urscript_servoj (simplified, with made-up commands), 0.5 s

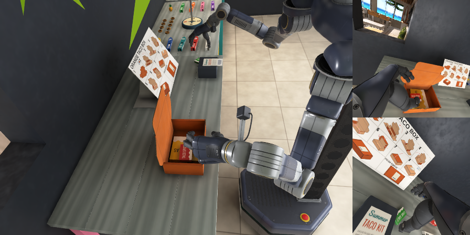R joints 80 51 -57 91 41 -74 -5, 492 -509 167, 5 -15 -99, 98 -17 8, 90, tips 15 -5 124, 21 99 125, 4 99 125, -12 100 122, -27 96 106. L joints 59 39 -12 104 76 -104 29, 442 311 320, 13 -81 -57, -99 -17 1, 48, tips 14 -15 124, 24 -78 125, 6 -79 125, -10 -41 67, -21 -39 60. Torso joints 582. Base. Camera 404 780 874, 16 -69 -70, -99 -11 -12
right: servoj([1.3954, 0.8856, -0.9942, 1.5838, 0.7152, -1.2857, -0.0858])
right: rq_move(17)
right: set_thumb([0.015, -0.005, 0.124])
right: set_index([0.021, 0.099, 0.125])
right: set_middle([0.004, 0.099, 0.125])
right: set_ring([-0.012, 0.100, 0.122])
right: set_little([-0.027, 0.096, 0.106])
left: servoj([1.0310, 0.6880, -0.2053, 1.8121, 1.3331, -1.8217, 0.5100])
left: rq_move(126)
left: set_thumb([0.014, -0.015, 0.124])
left: set_index([0.024, -0.078, 0.125])
left: set_middle([0.006, -0.079, 0.125])
left: set_ring([-0.010, -0.041, 0.067])
left: set_little([-0.021, -0.039, 0.060])
set_torso([0.582])
set_base([0.000, 0.000, 0.0000])

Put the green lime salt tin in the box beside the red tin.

right: servoj([1.3172, 0.8083, -0.9493, 1.3026, 0.4936, -1.1533, 0.2269])
right: rq_move(26)
right: set_thumb([0.015, -0.004, 0.124])
right: set_index([0.021, 0.098, 0.125])
right: set_middle([0.004, 0.098, 0.125])
right: set_ring([-0.012, 0.098, 0.122])
right: set_little([-0.028, 0.099, 0.105])
left: servoj([1.0313, 0.6888, -0.2050, 1.8122, 1.3337, -1.8226, 0.5108])
left: rq_move(127)
left: set_thumb([0.015, -0.016, 0.124])
left: set_middle([0.006, -0.078, 0.125])
left: set_little([-0.021, -0.039, 0.059])
set_base([0.000, 0.000, -0.0004])
